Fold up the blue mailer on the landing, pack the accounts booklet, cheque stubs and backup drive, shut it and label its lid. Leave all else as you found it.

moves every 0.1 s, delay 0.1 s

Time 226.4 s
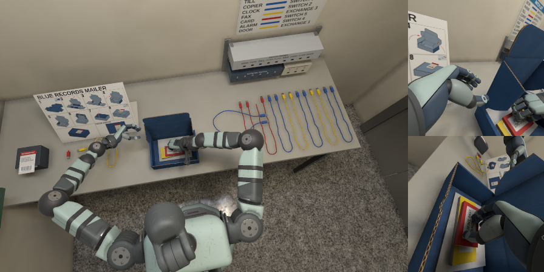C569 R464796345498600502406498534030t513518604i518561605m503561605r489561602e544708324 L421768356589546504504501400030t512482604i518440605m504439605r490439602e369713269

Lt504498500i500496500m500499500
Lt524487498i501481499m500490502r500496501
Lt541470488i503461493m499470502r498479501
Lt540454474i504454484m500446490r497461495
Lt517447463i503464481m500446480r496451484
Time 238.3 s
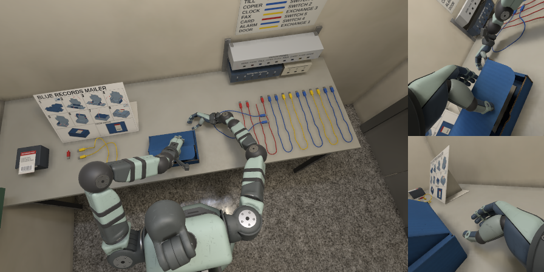C569 R482798380426548454447500585030t513518605i518561605m503561605r489561602e554744321 L471767333501600505476505403063t513500604i518424606m504424605r489424602e422670283

R484499489
R495499492 Lt499491500m500503500r500505500
R500499496 Lt499492500i500504500m500503500r500504500
Lt499492500i500505500m500503500r500504500
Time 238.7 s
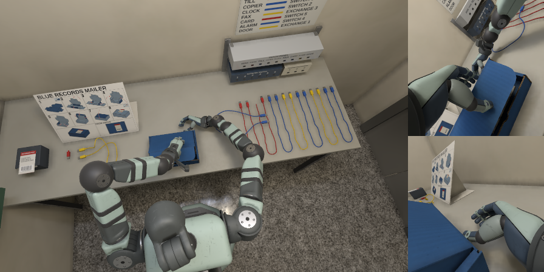C569 R473798376426548454447499585030t513518605i518561605m503561605r489561602e553743321 L471768333501600506476506403057t514495604i518426605m504426605r489429602e422671283

Li500505500m500503500
L499500499r500503500
Lt500496500
Lm500501500r500502500
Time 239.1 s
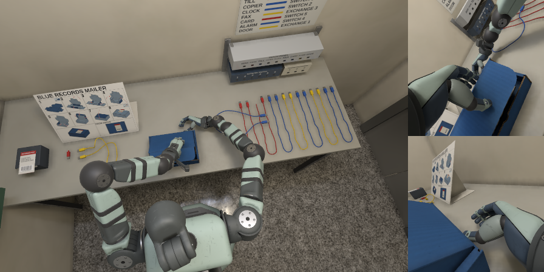C569 R473798376426548454447499585030t513518605i518561605m503561605r489561602e553743321 L471768333501600506476506403050t513492604i518428605m504430605r489433602e422671283

R500499499 Lt499498500i500502500
hold
Lt499499500
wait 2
L499506500502500500500i500501500
L499513500504500499500
R500500499 L499515501506500499500t499498500
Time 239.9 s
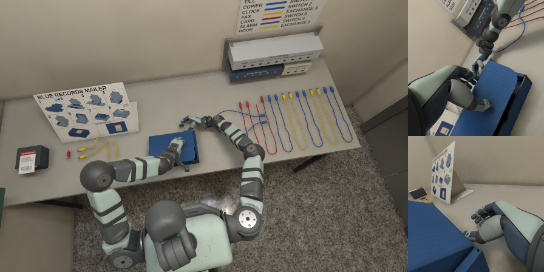C569 R474798376426548454447499585030t513518605i518561605m503561605r489561602e553743321 L471768333501600507476507403051t514494604i518429605m504430605r489434602e423671284

L499515502507500499500
L498515503509500498500
Rt500499500 L498515504511500497500
L498515501512500497500
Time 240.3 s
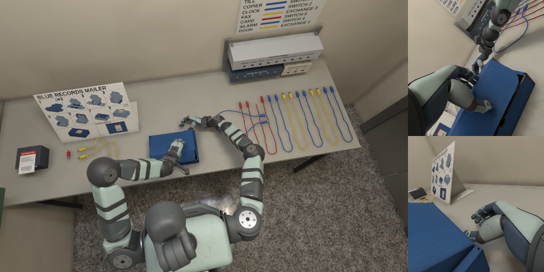C569 R474798376426548454447499585029t513519605i518561605m503561605r489561602e553743321 L471775334504599517476517404055t514497604i518429605m504430605r489434602e425676288

L499515498511500498500
L499515496509499498500
L499513495508499498500
Rt500497500 L500508497506500499500
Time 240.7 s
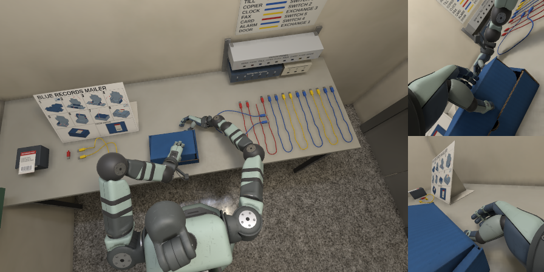C569 R474798376426548454447499585029t513520605i518561605m503561605r489561602e553743321 L471781334507595531478532408055t514498604i518429605m504430605r489434602e429683294

L500504499
hold
Rt500496500
L500499499499500500500t499496500
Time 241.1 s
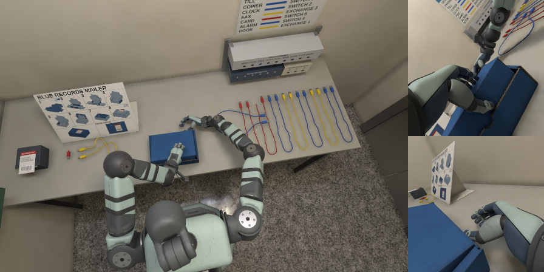C569 R474798376426548454447499585029t513520604i518561605m503561605r489561602e553743321 L471783333508593535478536409056t514498604i518429605m504430605r489434602e431686296

L500498495493499501500t500499500
Rt500495500 L501497492486498503500t500501500i500499500m500499500
L501499489483498504500r500499500
L501502488483499504500t500503500i500499500r500498500
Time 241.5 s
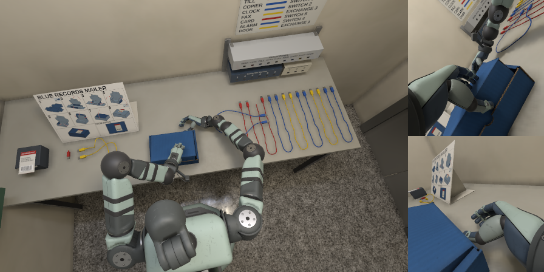C569 R474798376426548454447500585031t513517604i518561605m503561605r489561602e553743321 L471782332505597525479526406057t514497604i518428605m504428605r489434602e430682293

Rt500501500 L500506490485500503500i500499500m500501500
Rt500502500 L500509493487500502500t500504500i500497500m500499500r500496500
L499512495489500502500t500506500i500493500m500493500r500491500
Rt500502500 L500512496491500502500t499508500i500490500m500488500r500486500
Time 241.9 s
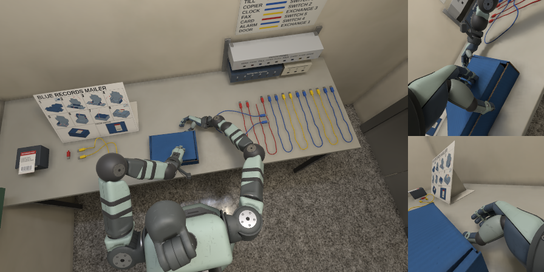C569 R474798376426548454447499585032t513516604i518561605m503561605r489561602e553743321 L471785327500600503479503402062t514500604i518426605m504426605r489432602e428681292

L500507497495500501500m500486499r500487500
Lt499502500i500494500m500487499r500490500
Lm500489499r500494500
Lm500493499
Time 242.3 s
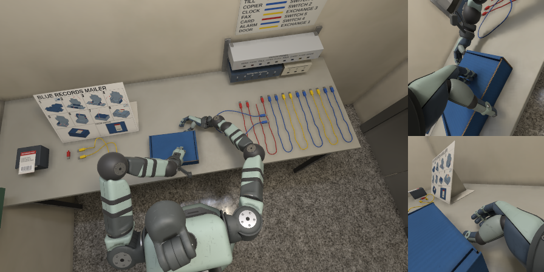C569 R474798376426548454447499585030t513518604i518561605m503561605r489561602e553743321 L471788326498600494479494402081t513508604i518415605m503414605r489417602e428682293

Lm500496500
Lm500498500
L499500500m500500501
Lm500501501
R500498500t500501500i500499500m500499500r500499500 L499499500t500498500m500502501r500501500
R502496503501501500500t500505499i500497499m500498499 L498494499t500494500i500504500m500506500r500505500
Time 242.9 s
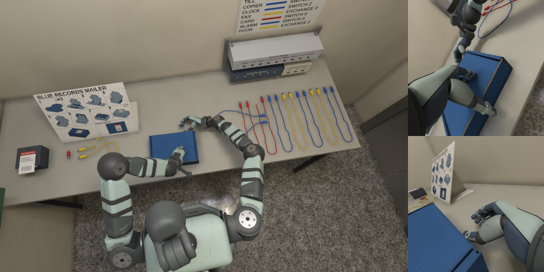C569 R474798376426548454447499585030t513518604i518561605m503561605r489561602e553743321 L471788326499600494479494402081t513507604i518414605m503410605r489414602e428682293

R505493505t500501500i500499500m500499500 L496487498t500491500i500507500m500510500r500508500
R514489506501501500500t500505500i500497500m500498500 L489476494t500490500i500509500m500512500r500510500e482485487
R523485507t500498501i500501501m500500501 L479468491t500490500i500509499m500512500r500510500
R529482507 L470467491503499500500t500489500i500510500m500511500r500511500
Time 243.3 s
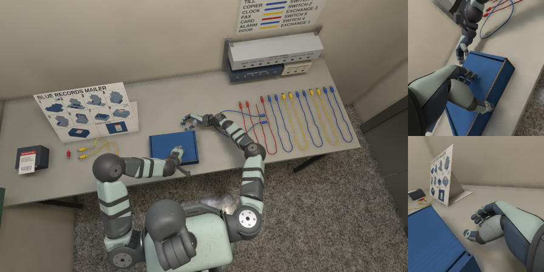C569 R477796379425549455448498586026t513521604i518559605m503559605r489560602e555742321 L469782326498600494479494402065t513498605i518422606m504419605r489422602e424678290

R533481505501501499500i500501500m500501500 L462472493505498501500t500493500i500511500m500511500r500511500
R533482500503501496500 L455483497509496501500t500495500i500505500m500507500r500505500
R530483495505500492500 L451494501512494501500t500496500i500505500m500505500r500504500
R523486490506500489500e525473491 L450500503513494501500i500503500m500504500
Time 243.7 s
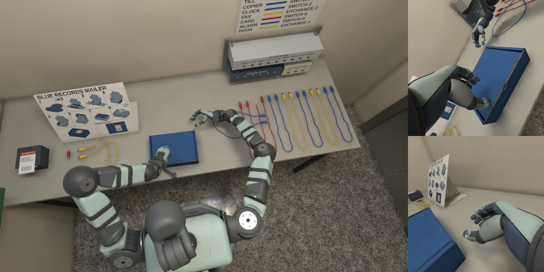C569 R491788381426552458449498586028t513519605i518559605m503559605r489560602e564735319 L453771324498600502482502402043t513489605i518433605m504432605r489434602e409670278

R516489486507500488500 L450501504514494501500m500501500e453519486
R512491483508500488500 L449501504514494501500t501485497i500509498m500505499e447526481
R511492483508500488500 L450501504514494501500t500499500i500501500m499500500e441534472
R511493483508500488500 L451501503514494501500m500501500e438546460
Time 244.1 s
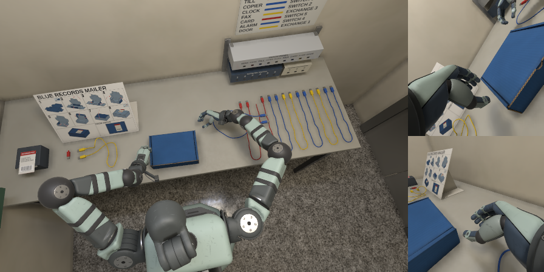C569 R500784376436567464449498586028t513519605i518559605m503560605r489560602e575723315 L432771327496597523491522403034t513483604i518438605m504436605r489436602e389677271

R510494484507500488500 L452501503513494502500t499506501i500496501m500499501e441556449
R510493484507500489500 L453501503513494502500e451564442
R511493484507500489500 L453501503514494501500e465566441
R512494484507500488500 L451501504514494501500e480560447
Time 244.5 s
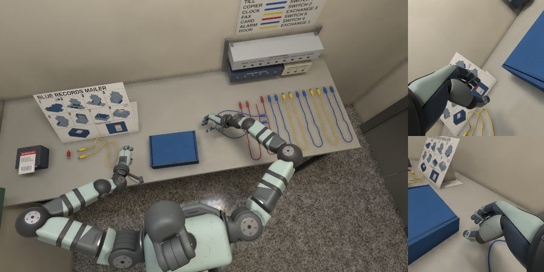C569 R504781369449581473449497586028t513519605i518559605m503560605r489560602e581714310 L411771330492591542499542409035t513484604i518437605m503436605r489436602e364701249

R512493484508500488500 L450500504514494502500
R511493484508500488500 L451500504515494502500
R511494484507501488500 L451500505515494502500
R511494484508500488500 L451500505514494502500
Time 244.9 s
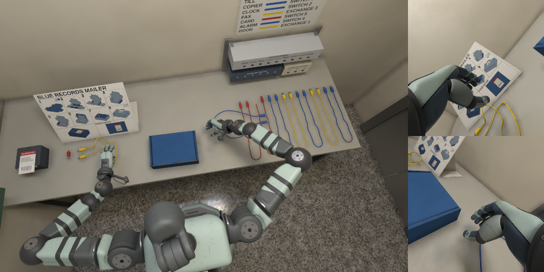C569 R510779362465592483449496586028t513519605i518559605m503560605r489560602e586708305 L389771333486579559507561421036t513485605i518437605m503436606r489436602e358722230

R512495484508500488500 L451500504514493502500
R511494484507501488500 L451501504515493501500
R511494483507501488500 L452501505515494501500
R511494483508500488500 L452501505514494501500
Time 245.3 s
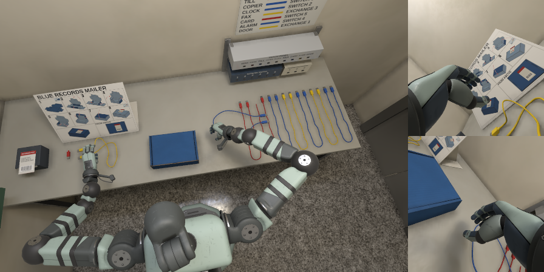C569 R515777356482598494449496586028t513519605i518559605m503560605r489560602e589703301 L366772335478565573513576436036t513485605i518437605m503436606r489436602e358723232

R511495484507500488500 L454500505514493501500
R508496489505500492500 L470499503510495501500
L489499501
hold
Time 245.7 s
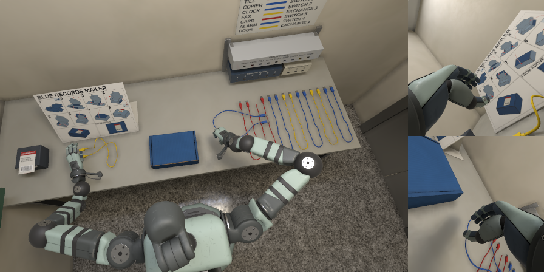C569 R519775350498600504449496586028t513519605i518559605m503560605r489560602e589699298 L347772338471550581517586453036t513485605i518437605m503436606r489436602e359725244

R501500499
hold
hold
L501499498
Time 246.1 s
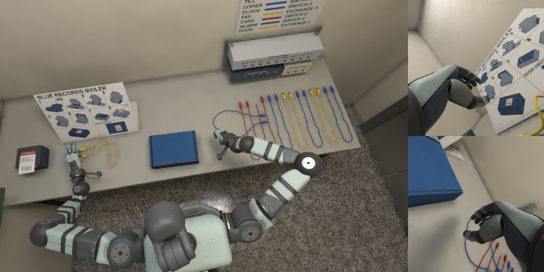C569 R519775350498600504449496586028t513519605i518559605m503560605r489560602e589699298 L347772338471550582517587453036t513485605i518437605m503436606r489436602e359725244

L502498498
hold
hold
hold
B499506505
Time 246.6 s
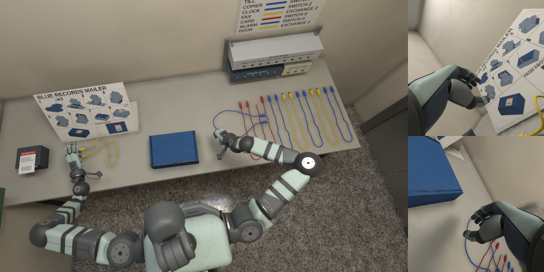C569 R519775350498600504449496586028t513519605i518559605m503560605r489560602e589699298 L347772338471550582517587453036t513485605i518437605m503436606r489436602e359725244

B496519515
B493533526
B491543534
L493502495 B490547538
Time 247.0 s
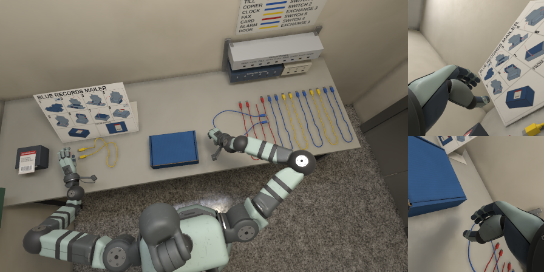C569 R509776349497600504445495584028t513519605i518559605m503560605r489560602e579699300 L337771330467550580519587454036t513485605i518437605m503436606r489436602e351725235

B491545536
B492537530
B495524520
B498509509
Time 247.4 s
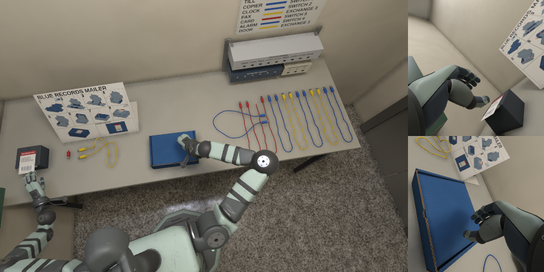C569 R473774341498600504436496577028t513519605i518559605m503560605r489560602e552699301 L305772303459550576525587457036t513485605i518437605m503436606r489436602e333725212

hold
hold
hold
hold
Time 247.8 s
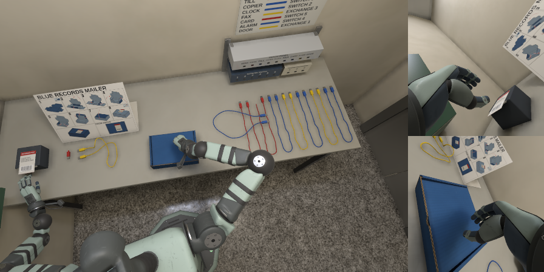C569 R472775341497600503435496576028t513519605i518559605m503560605r489560602e549699301 L305771301457550576524587457036t513485605i518437605m503436606r489436602e331725209

hold
hold
hold
hold
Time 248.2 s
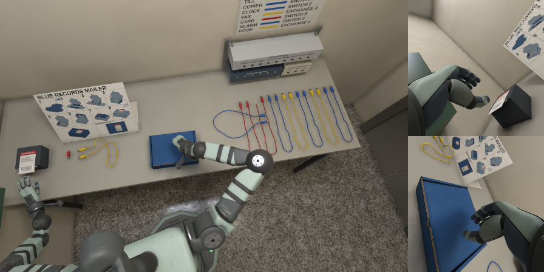C569 R471775340498600504435496576028t513519605i518559605m503560605r489560602e549699301 L303772300458550576525587457036t513485605i518437605m503436606r489436602e331725209

hold
L488511501500501500500
L474524502
L470529504500501500500
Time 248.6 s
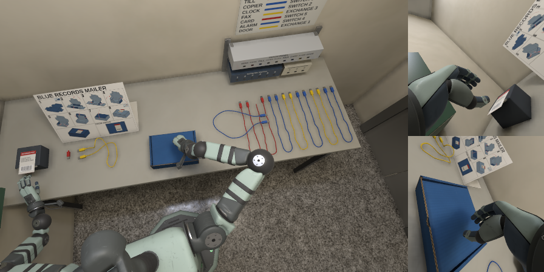C569 R471775340497600504435495576028t513519605i518559605m503560605r489560602e549699301 L301774300458550576525587457036t513485605i518437605m503436606r489436602e331726211

L471527505500502500500
L476521509
L481515513
L486509515
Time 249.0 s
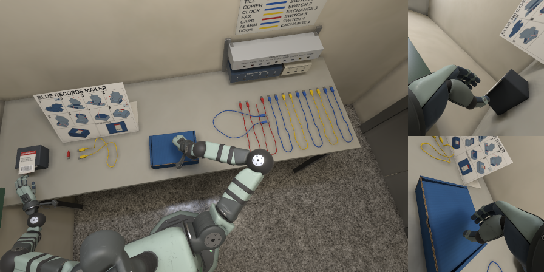C569 R471775341498600504435496576028t513519605i518559605m503560605r489560602e549699301 L288786303460550577524586456036t513485605i518437605m503436606r489436602e333736222

L490504515
L492501513
L494499512
L494499511
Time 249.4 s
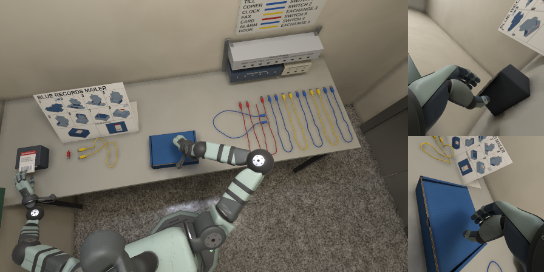C569 R471775341498600504435496576028t513519605i518559605m503560605r489560602e549699301 L283790310460550577524586456036t513485605i518437605m503436606r489436602e336743228

L495498510
L498499506
hold
hold
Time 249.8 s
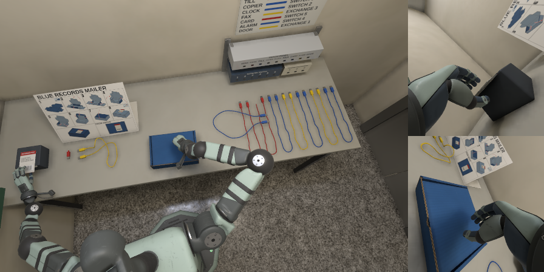C569 R471775341498600504435496576028t513519605i518559605m503560605r489560602e549699301 L281790315460551576524586455036t513485605i518437605m503436606r489436602e338746231

hold
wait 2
L502498499
hold
L501498499
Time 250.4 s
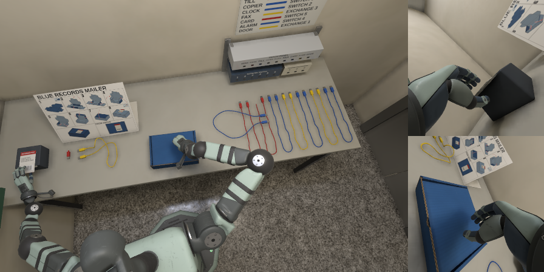C569 R471775340498600504435496576028t513519605i518559605m503560605r489560602e549699301 L281790315460551576524586456036t513485605i518437605m503436606r489436602e338746231

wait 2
Lt500498500i500502500m500502500r500502500
Lt500494500i500506500m500506500r500506500
hold
Lt500495500i500506500m500506500r500506500
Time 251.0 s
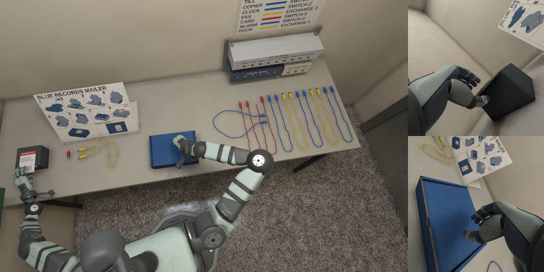C569 R471775340498600504435496576028t513519605i518559605m503560605r489560602e549699301 L281789315460551576524586456032t513483605i518439606m503438606r489438602e338746231

Lt500496500i500506500m500506500r500506500
Lt500496500i500506500m500506500r500506500
Lt500496500i500506500m500506500r500506500
Lt500496500i500506500m500506500r500506500
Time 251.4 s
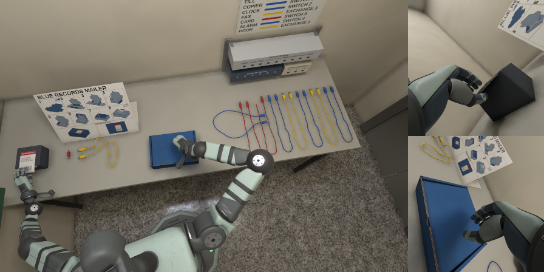C569 R471775340498600504435496576028t513519605i518559605m503560605r489560602e549699301 L281790315460551576524586456018t513477605i518446606m503446606r489446602e338746231

Lt500495500i500506500m500506500r500506500
Lt500495500i500506500m500506500r500506500
Lt500495500i500507500m500506500r500506500
Lt500495500m500505500r500505499
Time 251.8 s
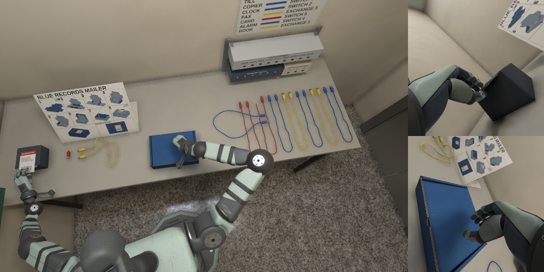C569 R471775340498600504435496576028t513519605i518559605m503560605r489560602e549699301 L281790315460551576524586456006t513472605i518453606m503453606r489453603e338746231

Lt500495500i500502499m500501499
Lt500496499i500503499m500503498r500504500
Lt501492497i499505498m500504498r500505500
Lt501491497i499507498m500505498r501502499
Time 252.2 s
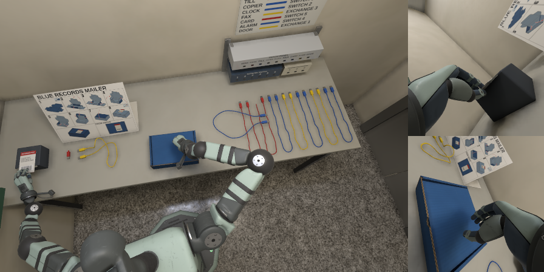C569 R471775340497600504435496576028t513519605i518559605m503560605r489560602e549699301 L281789315460550576524586456002t513469605i518455606m503455606r489458602e338746231

Lt501491497r501503499
L501500499t501491497i500505498
L501497499r500502499
L502493498m501503498r500503499
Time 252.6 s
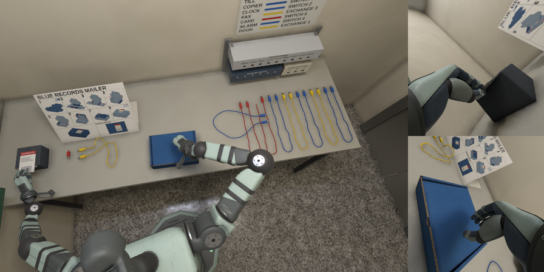C569 R471775340497600504435496576028t513519605i518559605m503560605r489560602e549699301 L281789315459550576524587456000t513469605i517457606m503456606r489459603e338746231

L503490497m501504498
L503487497m500502499r501503498
L504485497i499505498m500501500r501503499
L504484497
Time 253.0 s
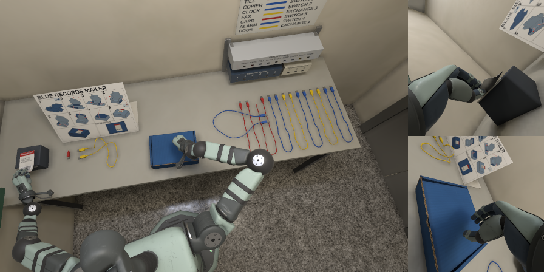C569 R471775340498600504435496576028t513519605i518559605m503560605r489560602e549699301 L281785314460550576524586456000t513467604i518458605m504459604r489460602e336741230

L505482497r500501500
L507481497
L509479496
L513476496
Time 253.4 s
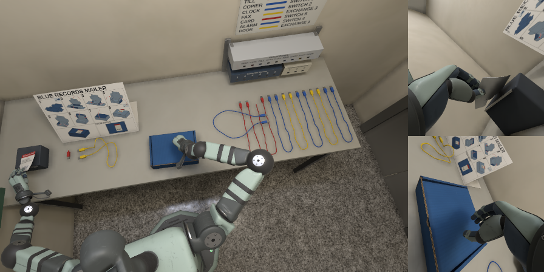C569 R471775340498600504435496576028t513519605i518559605m503560605r489560602e549699301 L283778313460550576524586456000t513467604i517458605m504458605r490461602e334733226

L525477496e494481482
L537480498e496484480
L545482500
L549484501
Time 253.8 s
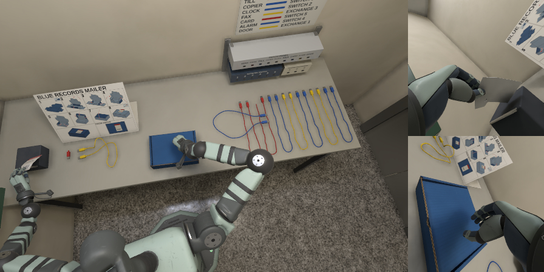C569 R471775340498600504435496576028t513519605i518559605m503560605r489560602e549699301 L294769312459550576524586456000t513467604i517458605m504458605r489461602e331724217

L551485501
L548486500
L529492499
L510497499
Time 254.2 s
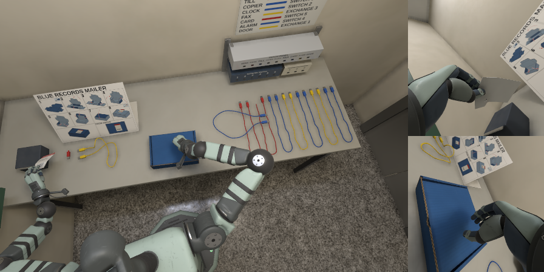C569 R471775340498600504435496576028t513519605i518559605m503560605r489560602e549699301 L315762312459550576524587456000t513467604i517458605m504458605r489461602e331720214

hold
Lt500493497r501502499
hold
hold
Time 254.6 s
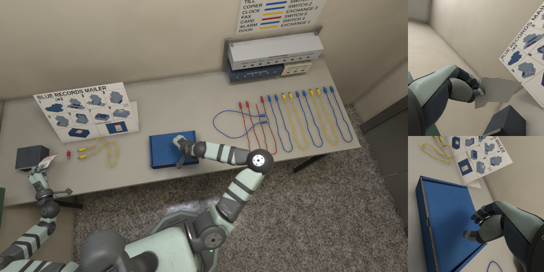C569 R471775340498600504435496576028t513519605i518559605m503560605r489560602e549699301 L317761312460550577524587456000t513467604i517458605m504458605r490461602e331720214

B499498501
B496493505
L501499499 B493486511
B489479517
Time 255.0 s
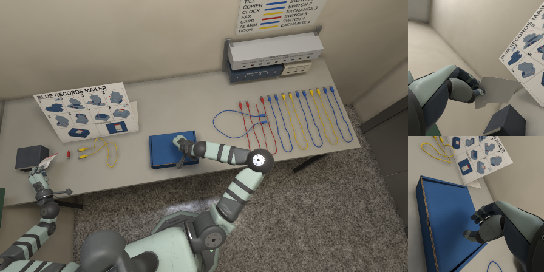C569 R471775340498600504435496576028t513519605i518559605m503560605r489560602e550699301 L317762311459550576524586456000t513467604i517458605m504458605r490462602e333720213

Lt500493498m500500501r500500499 B485472522
B482465526
B479459531
B477454535
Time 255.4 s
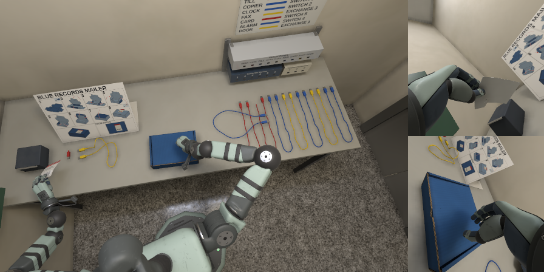C569 R476775339497600504430496571028t513519605i518559605m503560605r489560602e557699305 L325761300454550574527587458000t513467604i517458605m504458606r490462601e346720204

B475449539
B473445541
B471442544
Lm500501499r500499500 B471440546
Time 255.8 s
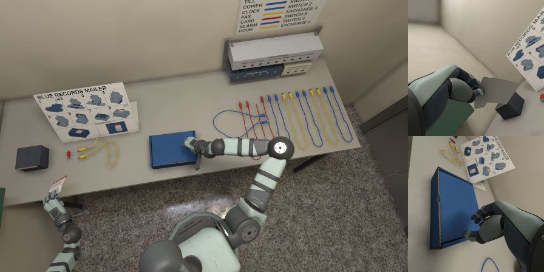C569 R486775338497600503422496562028t513519605i518559605m503560605r489560602e570699314 L340762281446550568532587461000t513467604i517458605m504458606r490461601e373720188

B470438547
B470438547
B470438546
B471439546
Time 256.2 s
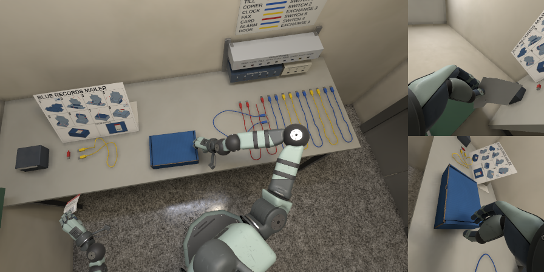C569 R498775338496600503414496551028t513519605i518559605m503560605r489560602e584699327 L362761261437550559537587466000t513467604i517458605m503458606r490460601e407720174

B472442544
Li500504499 B473446542
B474449539
B477454535
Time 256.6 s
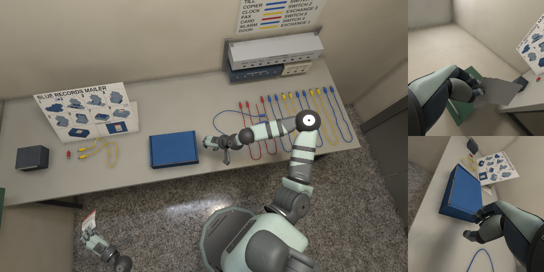C569 R509775341496600502408495538028t513519605i518559605m503560605r489560602e596699341 L385761246429550550541587471000t513467604i517458605m503458606r490460601e441720165

B479459531
B482465527
B485471522
B489479517
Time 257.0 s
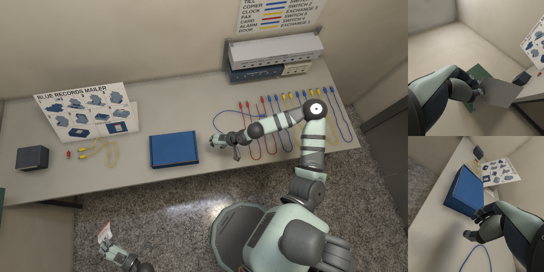C569 R517775343496600502404495529028t513519605i518559605m503560605r489560602e603699351 L403761236425550543544587475000t513467604i518458606m503458606r490460601e467720161

B493486511
B496493505
hold
hold
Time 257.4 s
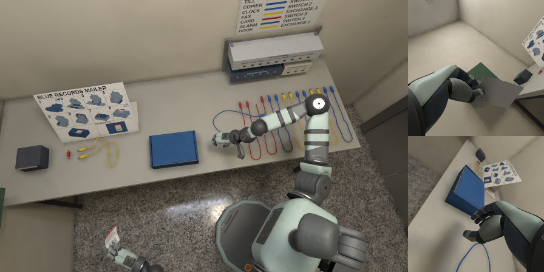C569 R520775344496600501403495525028t513519605i518559605m503560605r489560602e606699356 L410761233423550540544587477000t513467604i518458606m503458606r490460601e477720161

hold
hold
hold
hold
